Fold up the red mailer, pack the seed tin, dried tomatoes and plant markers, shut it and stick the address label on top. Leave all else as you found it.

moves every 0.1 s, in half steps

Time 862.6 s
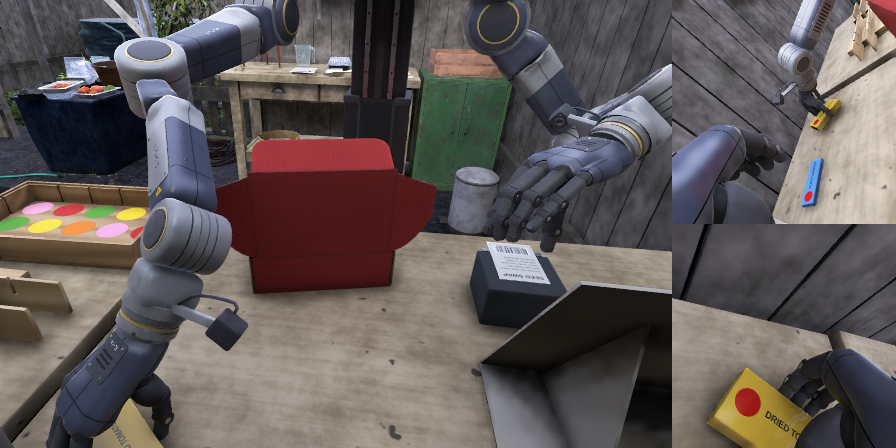C529 R445602309500600500434500425050t515516624i521580625m504581625r487580622l472578609e432522399 L556558350468590472586540532091t515506625i521401626m504400626r488400622l472400605e622554434

R482448542500492500500e437464527 L423534449511466503500t500497500i500503500m500504500r500503500l500501500
R475456560500488500500e426466541 L424534448513464502500t501486502i500509501m500506500l500504502
R469464577500486500500e419470557 L429534447513464499500t500499500i500501500m500502500r500501500l500499500
R465468590500484500500e417474572 L430536445514462497500t500497500i500501500m500501500r500501500l500501501
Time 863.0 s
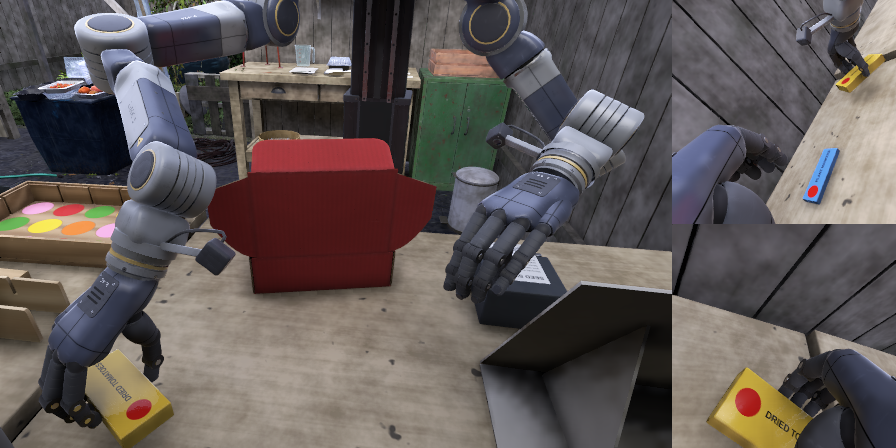C529 R440590322499600500441499419050t515516624i521580625m504580625r487580622l472578609e416514408 L538567337474593474572536559078t515497626i521405626m504403625r488403622l472401605e616557421

R462472596501484499500e423470578 L430540443514462495500t500486500i500507501m500505500r500501500l501502501
R461472597501482499500 L433540440516460493500t500502500i500499500m500501500
R462472599501482499500 L436540440516460493500t500491500i500505500m500504500
R463470597501482499500e446468597 L437542438516460493500t500510499i500496499m500499500
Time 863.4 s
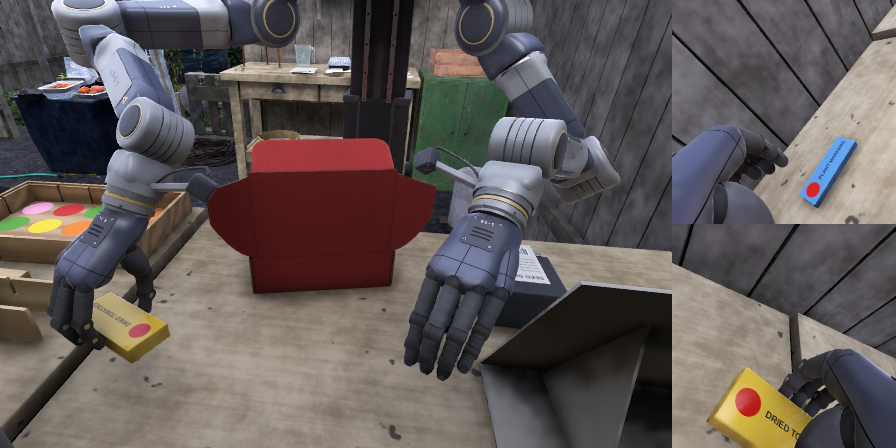C529 R431584343500600499452499413050t515516624i521580625m504580625r487580622l472578609e399508427 L524576324485597481553524582074t515495626i521407626m504405625r488404622l473403606e602557403

R463472597501482499500e456462598 L437544438517460492500t500507498i500498499
R463472597500482500500e466460603 L436542437517460492500
R463472597500482500500e476460607 L436542437517458492500
R463472594501484499500t499507499e486456609 L439540440517460492500t500501500
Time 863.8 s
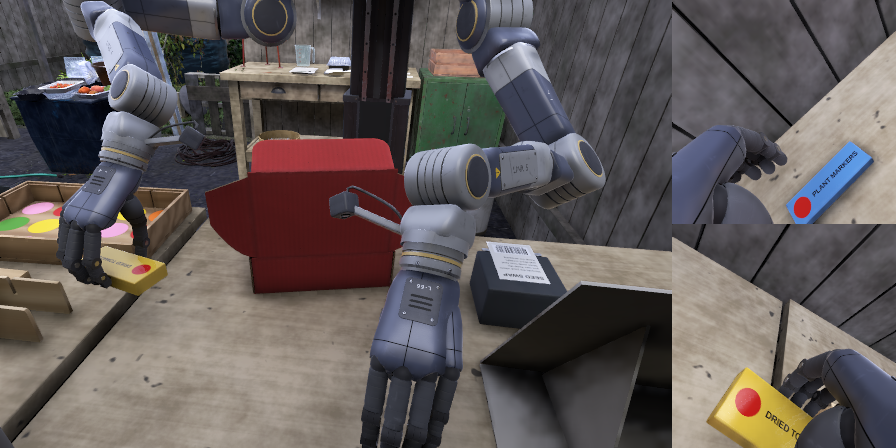C529 R424579361500600499462499407050t515516624i521580625m504580625r487580622l472578609e391499451 L512585312494599491531510595081t515501624i521405626m504405625r488404622l473403606e583551386

R465474590503484500500e496450605 L443538441514462492500
R477480565501488501500e502458574 L460526458509472494500
R491490528 L483510483
hold
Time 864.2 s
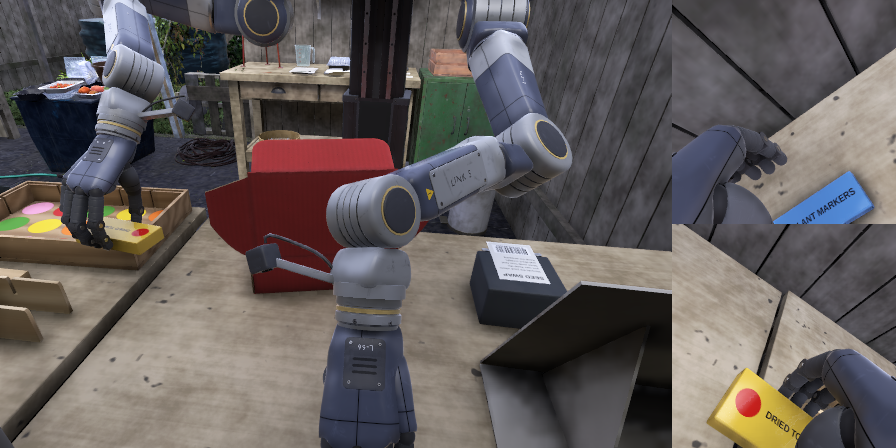C529 R417574377500600500472500404050t515516624i521580625m504580625r487580622l472578609e391492467 L501592302501600500508500600082t515502624i521405625m504405625r488404622l473403606e565543379

hold
hold
L500498503500500500500
L500502503t500495500i500505500m500505500r500505500l500504502
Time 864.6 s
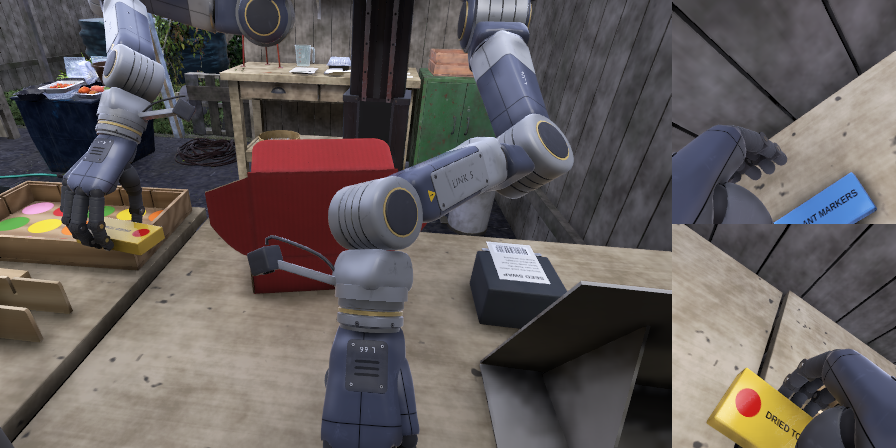C529 R417574377500600500472500404050t515516624i521580625m504580625r487580622l472578609e391492467 L502592301500600500508500600082t515502624i521405625m504405625r488404622l473403606e565543379

L503524503
L507546504m500505500r500505500l500504502
L506550506t500496500i500505500m500505500r500505500l500504501
L503544503t500496500m500505500r500505500l500504501
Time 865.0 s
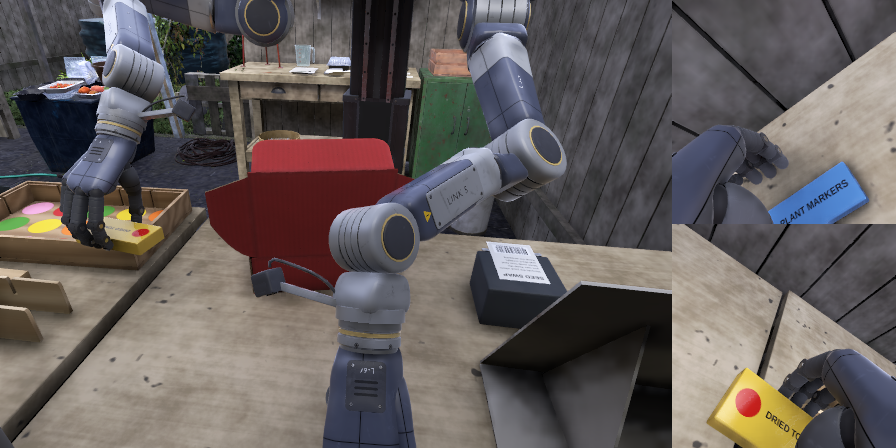C529 R417574377500600500472500404050t515516624i521580625m504580625r487580622l472578609e391492467 L502600302500600500508500600071t515496625i521410625m504411625r488410622l473409609e564545381

L503530503t500496500i500505500m500505500r500505500l500505501
L503516503t500496500i500505500m500505500r500505500l499502500
L501508501t500496500i500505500m500505500r500505500l499500499
L501502501t500496500i500505500m500505500r500505500l499497498
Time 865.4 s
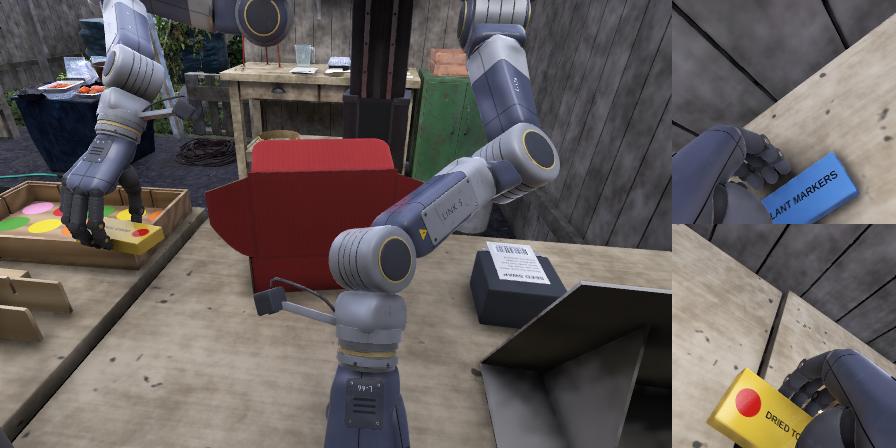C529 R417574377500600500472500404050t515516624i521580625m504580625r487580622l472578609e391492467 L502606302500600500508500600059t515492625i521417625m504417625r488416622l473418611e563547382

Lt500496500i500505500m500505500r500505500l499497498
Lt500496500i500505500m500505500r500505500l499496498
Lt500496500i500505500m500505500r500505500l499492498
Lt500496500i500505500m500505500r500505500
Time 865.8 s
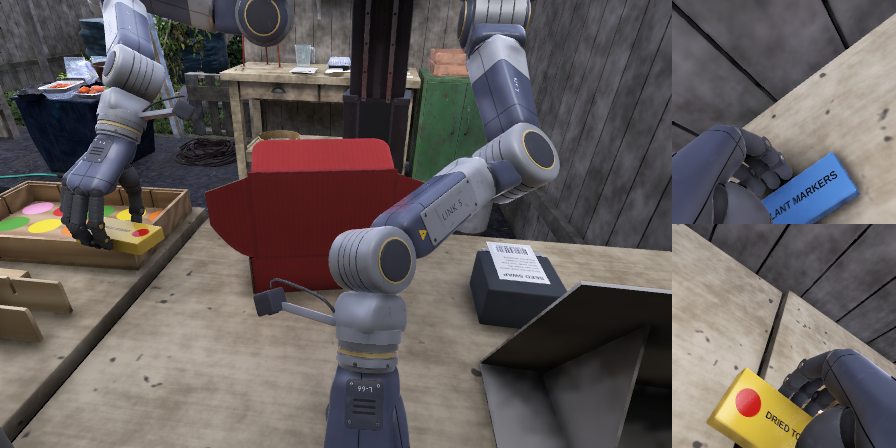C529 R417574377500600500472500404050t515516624i521580625m504580625r487580622l472578609e391492467 L502606302500600500508500600050t515487624i521422625m504423625r488422622l473417611e563547382

Lt500496500i500505500m500505500r500505500
Lt500495500i500505500m500505500r500505500
Lt500495500i500505500m500505500r500505500
Lt500495500i500505500m500505500r500505500
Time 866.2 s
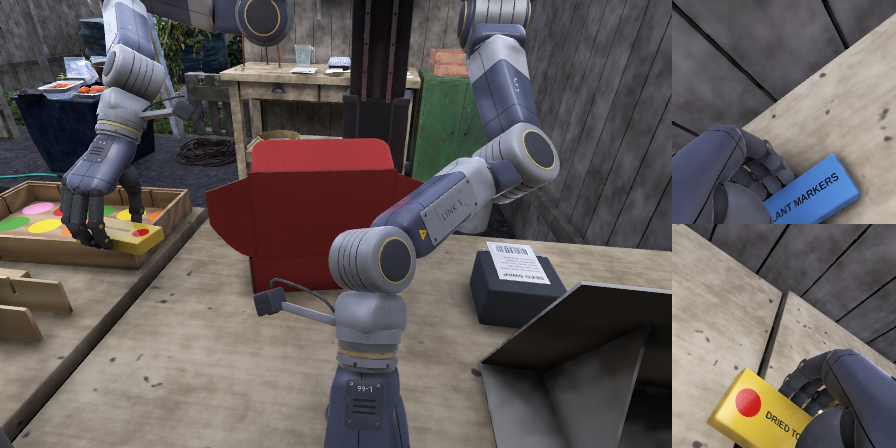C529 R417574377500600500472500404050t515516624i521580625m504580625r487580622l472578609e391492467 L502605302500600500508500600040t515483625i521428626m504428626r488428622l472410609e563547382

Lt500499500i500501500m500501500r500506500
Lt500494499i500502499m500501499
Lt500489498i500504499m500502499r500501500
Lt500487498i500505499r500501500
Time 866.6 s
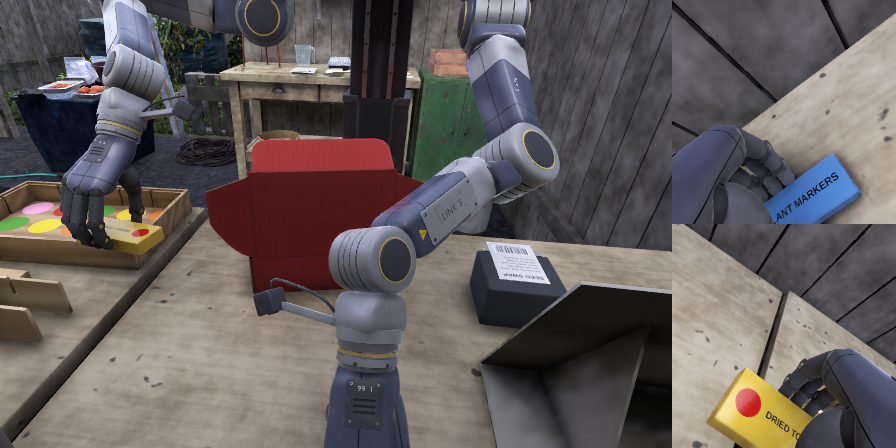C529 R417574377500600500472500404050t515516624i521580625m504580625r487580622l472578609e391492467 L502605302500600500508500600038t516482625i521430625m504430625r488432622l472410609e563547382

Li500506499m500503499r500502499
Lm500504499
L503498503
Lr500501500
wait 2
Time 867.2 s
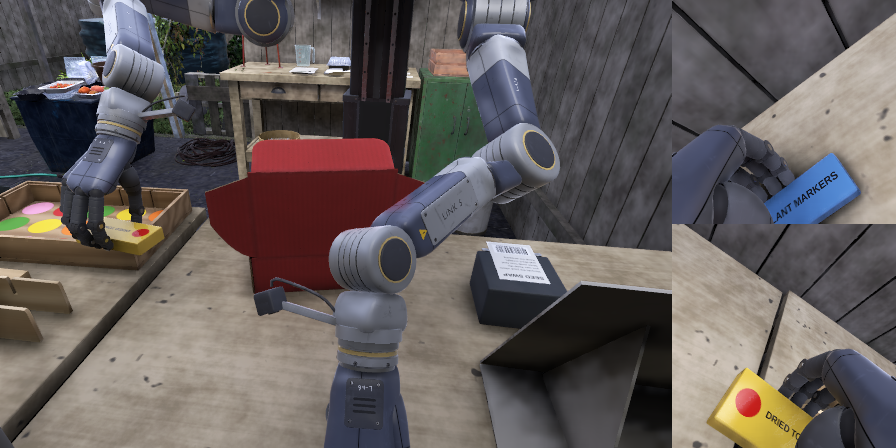C529 R417574377500600500472500404050t515516624i521580625m504580625r487580622l472578609e391492467 L502605302500600500508500600037t516482624i521430625m504430625r487431622l472410609e563547382

L503474503
L504448504e514486489
L511440514500504500500e526488489
L519442526501508499500
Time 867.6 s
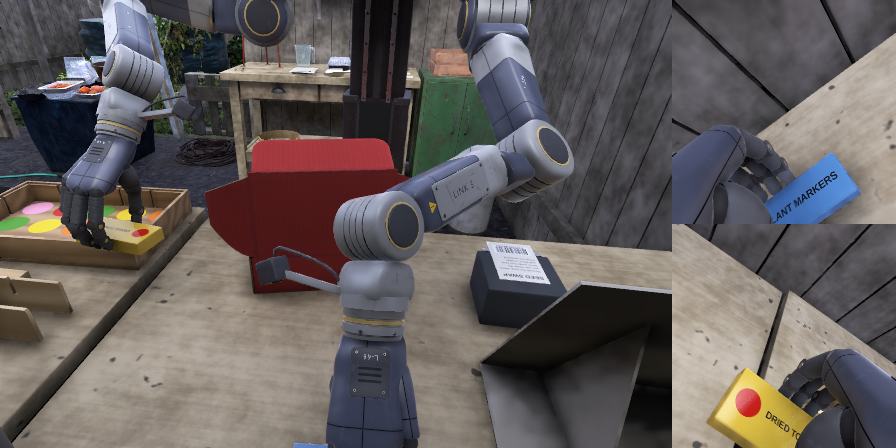C529 R417574377500600500472500404050t515516624i521580625m504580625r487580622l472578609e391492467 L503595304501600500510500600037t515482624i521430625m504430625r487431622l472410609e567545380

L531444546503514497500
L540444561504522496500
L549446573504526496500
L551446578503528494500e568514524
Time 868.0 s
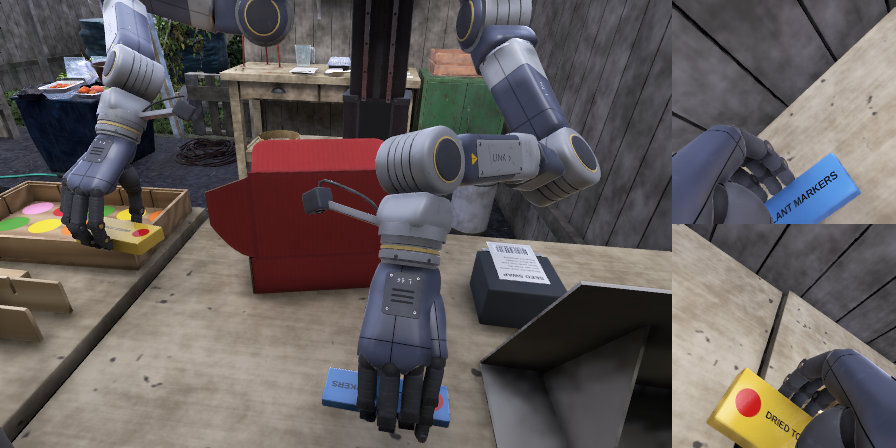C529 R417574377500600500472500404050t515516624i521580625m504580625r487580622l472578609e391492467 L511585316503600501523498597037t515482624i521430625m504430625r487431622l472410609e580549384

L551446581504528493500t499489498r500503499e565508523
L553446580506528494500e559504523
L554450578504528496500e556504526
L556454577504528496500
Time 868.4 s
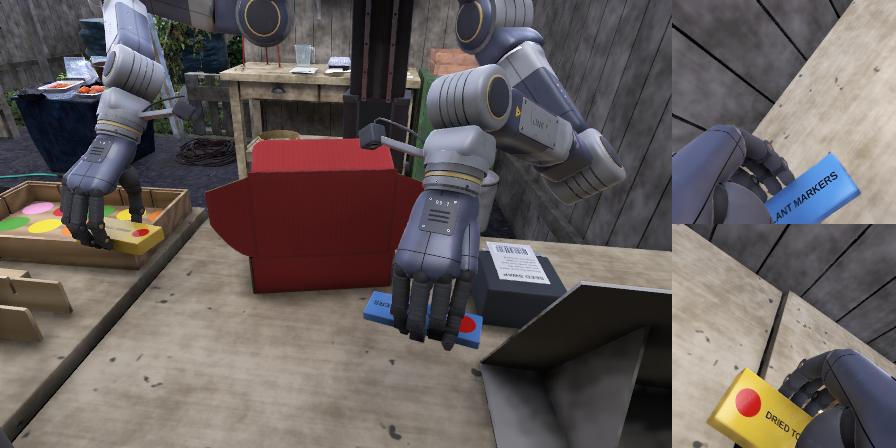C529 R417574377500600500472500404050t515516624i521580625m504580625r487580622l472578609e391492467 L524572335508600502545495589037t515482624i521430625m504430625r487432622l472410609e594551391

L561462572504530496500
L567472563504530499500
L574482556503530503500
L579490549501530504500e554514570
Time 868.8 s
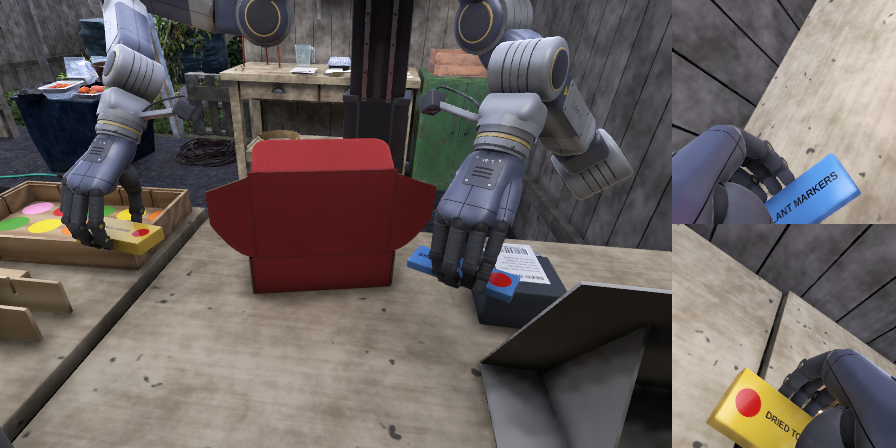C529 R417574377500600500472500404050t515516624i521580625m504580625r487580622l472578609e391492467 L538566348508600501564494577037t515482624i521430625m504430625r487432622l472410609e605554402

L584500541501530504500
L591512534501530507500
L597522525501530510500
L593526518500528511500
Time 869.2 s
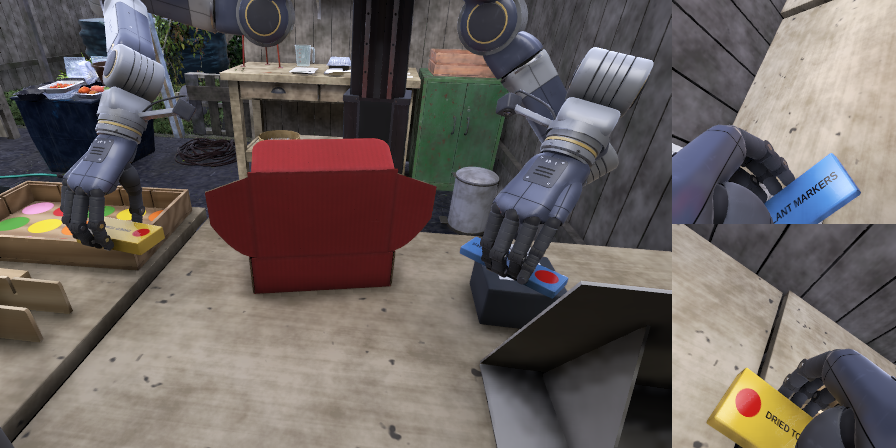C529 R417574377500600500472500404050t515516624i521580625m504580625r487580622l472578609e391492467 L555569355503600500578497562037t515482624i521430625m504430625r487432622l472410609e614559421

L558516511498518507500
L521506505
L501500501
hold
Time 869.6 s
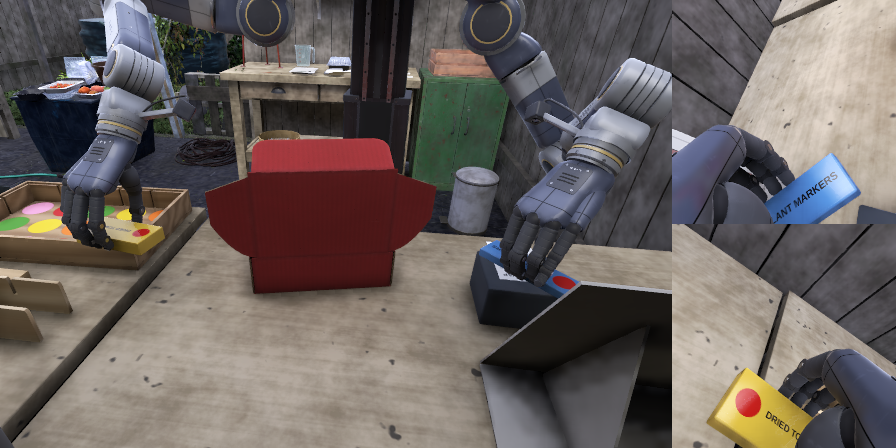C529 R417574377500600500472500404050t515516624i521580625m504580625r487580622l472578609e391492467 L563571356500600500583501556037t515482624i521430625m504430625r487432622l472410609e614560427

hold
R503498503
B498498502
B491492508
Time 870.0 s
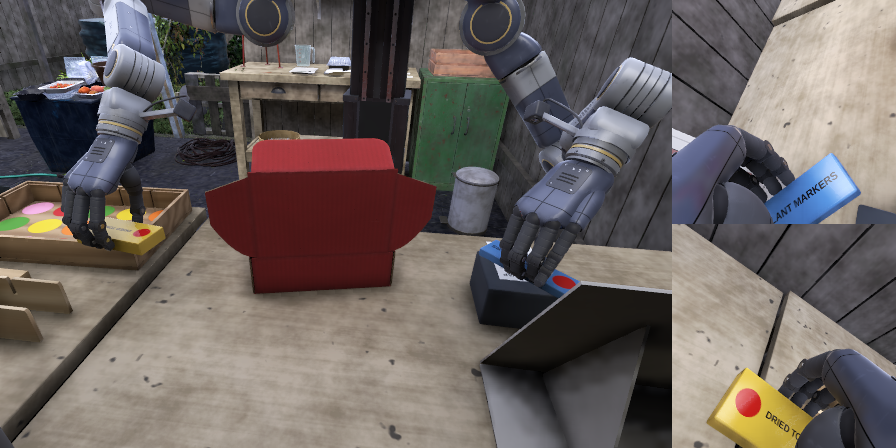C529 R418574377500600500472500404050t515516624i521580625m504580625r487580622l472578609e391492467 L563571356500600500583500556037t515482624i521430625m504430625r487432622l472410609e614560428

B481484517
B471475526
B463468533
Lt498488498r501502499 B458463538
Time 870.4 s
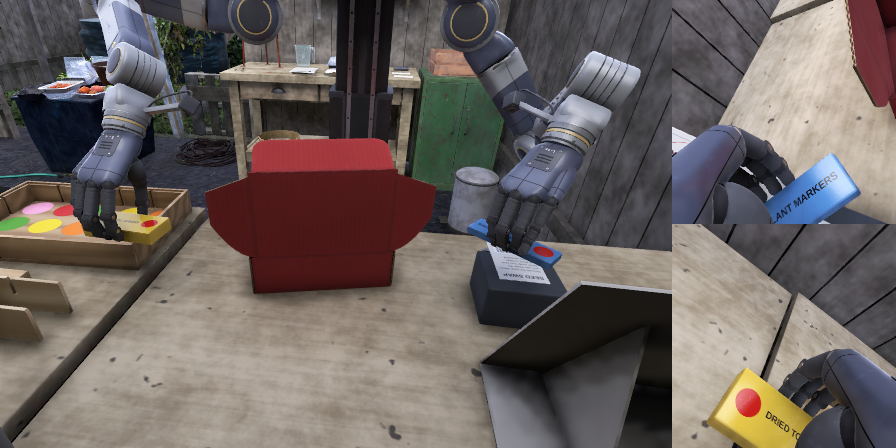C529 R417574385499600500480500402050t515516624i521580625m504580625r487580622l472578609e384492471 L564571377500600500578500563037t515482624i521430625m504430625r487432622l472410609e609560448

B455460541
B454459542
B455460541
Lt499489498r500501500 B459463538
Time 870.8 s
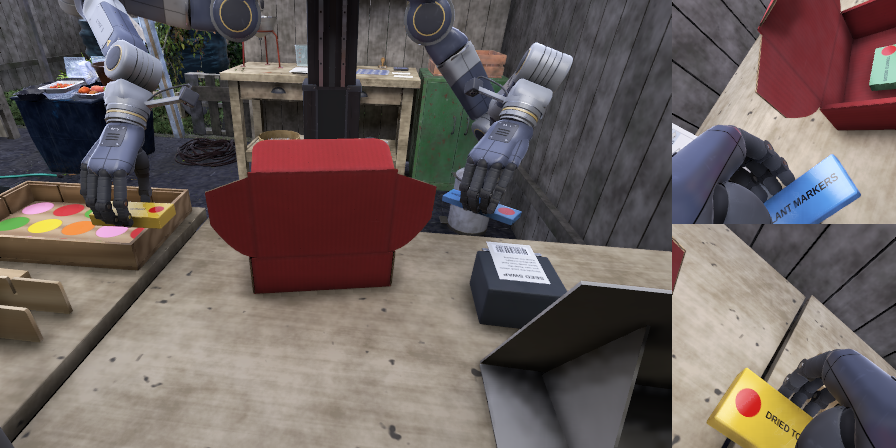C529 R415574395500600500493500400050t515516624i521580625m504580625r487580622l472578609e371492476 L561571406500600500569500572036t514482624i521430625m504430626r488431621l472410609e598560482

B465469533
B472475526
B480483518
B490492509
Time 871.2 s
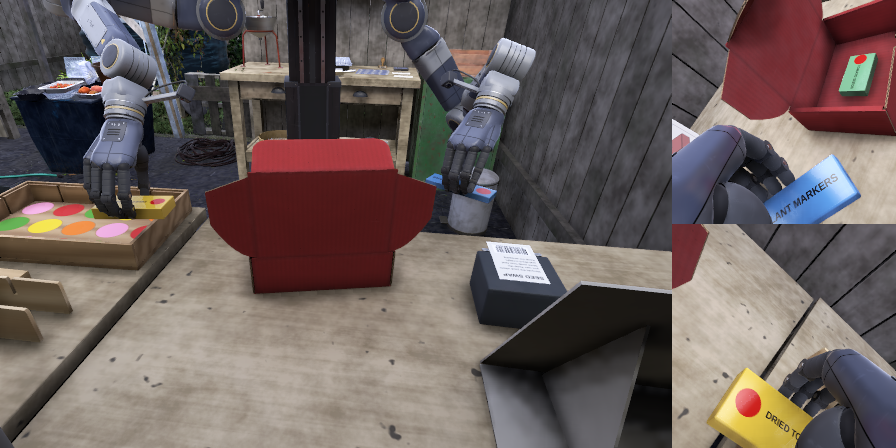C529 R413574401500600500500500400050t515516624i521580625m504580625r487580622l472578609e362492478 L558571422500600499564500577037t514482624i521430625m504430626r488431622l472410609e588560503

hold
Lt501489498r500502499
hold
hold
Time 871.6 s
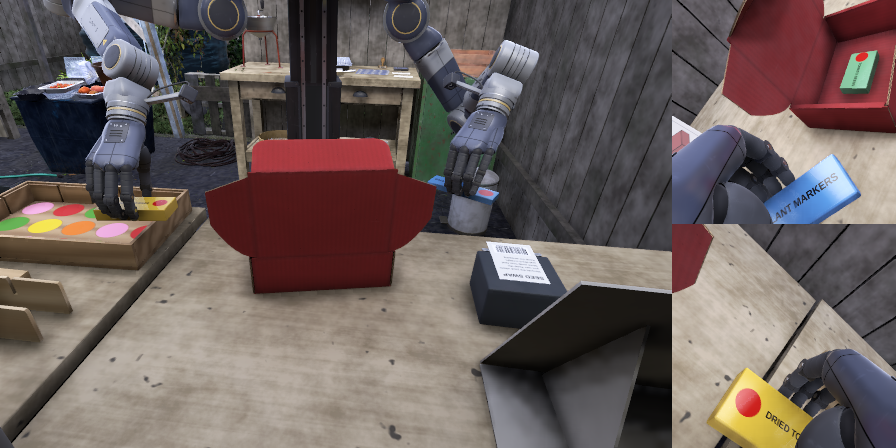C529 R414574400499600500500500400050t515516624i521580625m504580625r487580622l472578609e362492478 L559572421500600500563500577037t514482624i521430625m504430626r488431621l472410609e588560504

hold
hold
hold
hold
